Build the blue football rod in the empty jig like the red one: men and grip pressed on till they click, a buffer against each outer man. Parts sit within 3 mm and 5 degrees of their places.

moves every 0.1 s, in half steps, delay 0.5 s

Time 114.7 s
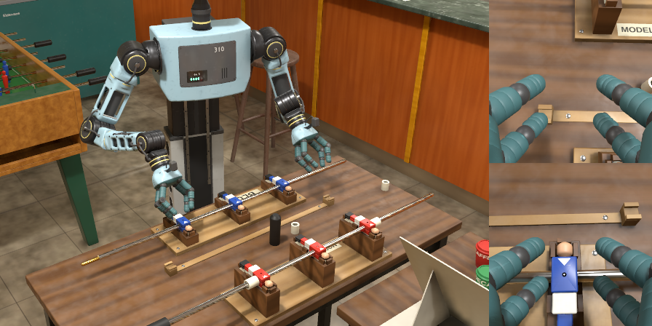C528 R461738627540571443418500442040t519472631i519528631m481528631r481472631e387716713 L567726676543569442420500440040t519528631i519472631m481472631r481528631e551723776

hold
hold
R500504502
R500508502
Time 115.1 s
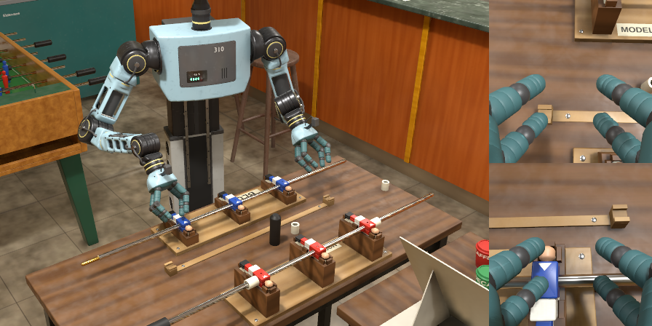C528 R458739624540571443418500442040t519472631i519528631m481528631r481472631e386715711 L567726676543569442420500440040t519528631i519472631m481472631r481528631e551723776

R500512502
R498512502
R498512502
R498514502
R498516500
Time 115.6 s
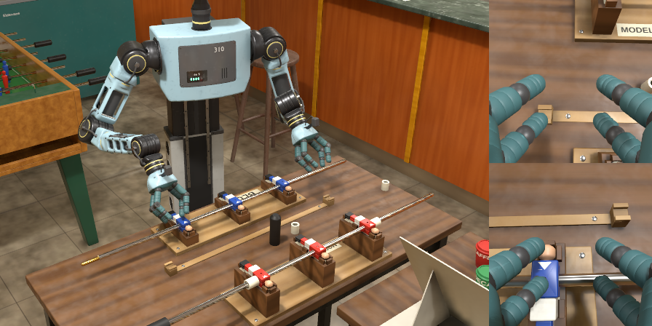C528 R458740624540571443418500442040t519472631i519528631m481528631r481472631e386715712 L567726676543569442420500440040t519528631i519472631m481472631r481528631e551723775

R498520500r500499501
R498520500
Rr500498502
hold
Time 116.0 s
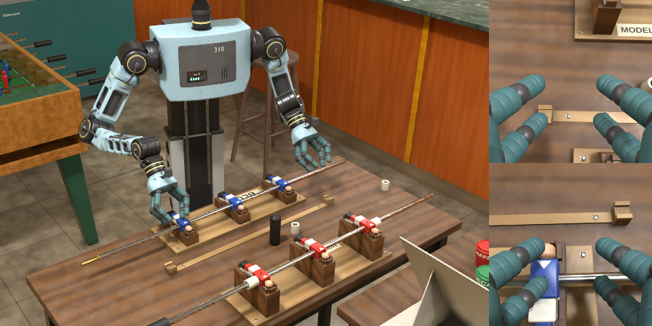C528 R458741624541571443418500442040t519472631i519528631m481528631r481472631e386716712 L567726676543569442420500440040t519528631i519472631m481472631r481528631e551723775

hold
R498520500r500497502
R498522498r500496503
R498524498
